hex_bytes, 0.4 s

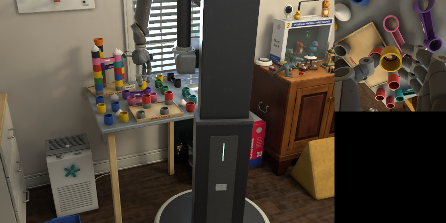R -147 651 1805, -1 100 1, 16 -1 99, 43, tips 0 -33 176, 30 30 178, 0 33 178, -30 30 178. Base. Camera 1526, -1 42 91, 100 1 0

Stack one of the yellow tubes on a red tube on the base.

37589D78480F7F7533D1880080E808800800800800800800800800800800800800
